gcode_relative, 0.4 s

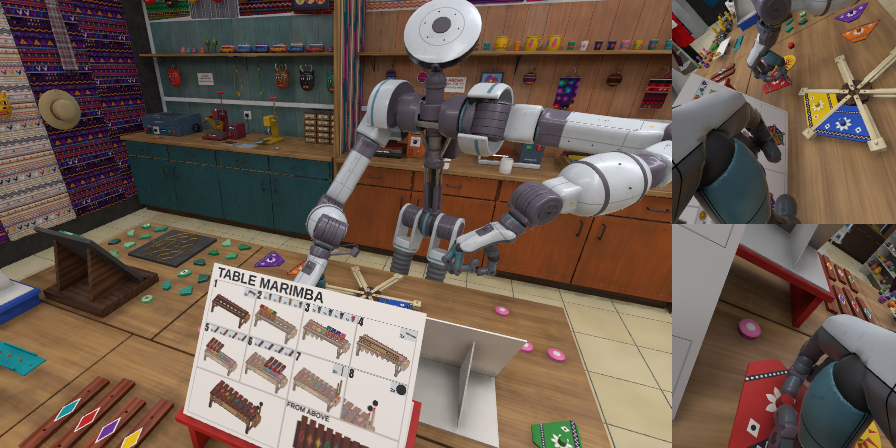R 687 5 870, 1 -1 -100, 100 4 1, 1, tips 24 41 133, 27 72 135, 9 54 82. L 421 353 1023, 0 1 -100, -65 76 1, 24, tips 24 -27 133, 25 -89 135, 9 -54 93. Base. Camera 1234 590 1536, -68 -60 -43, -66 75 1

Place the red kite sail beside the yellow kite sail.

T1 G91 G1 X-49.1 Y-6.9 Z1.5 A-0.2 B-0.1 C30.6 S0.0
T1 M100 (middle) 0.0 2.1 -1.6
T2 G91 G1 X0.0 Y0.0 Z0.0 A0.0 B0.0 C0.0 S24.2
